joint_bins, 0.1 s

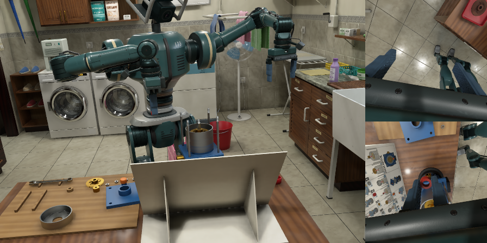R joints 96 44 -83 106 -83 99 -16, 438 -178 1138, 0 0 -100, -98 20 0, 21. L joints -18 116 21 105 114 -84 23, 395 406 1168, 0 0 -100, 0 -100 0, 110. Torso joints 495. Base. Camera 1474 -508 1463, -87 37 -33, 41 91 -6

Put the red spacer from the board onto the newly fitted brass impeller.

127 113 128 119 127 127 133 0 128 128 128 128 128 128 128 255 128 128 128 128
